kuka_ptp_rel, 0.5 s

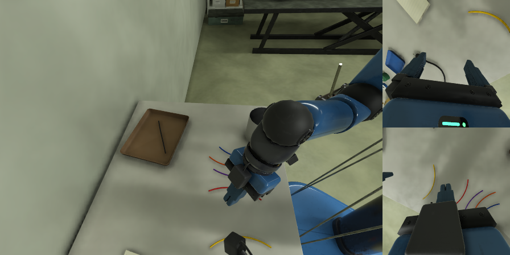R joints -41 26 90 0 -93 0, 521 163 114, 30 25 -92, 65 -76 0, 1. L joints 19 9 114 0 -105 101, 509 359 100, 30 9 -95, -82 -48 -31, 94. Torso joints 709. Camera 558 341 563, 16 -64 -75, -98 -18 -6

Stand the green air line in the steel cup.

R: PTP_REL {A1 0.99, A2 -1.49, A3 4.11, A4 0.45, A5 -1.60, A6 -0.84}
R: GRIP(0.4)
L: PTP_REL {A1 -0.07, A2 -0.05, A3 0.13, A4 -0.05, A5 -0.06, A6 0.05}
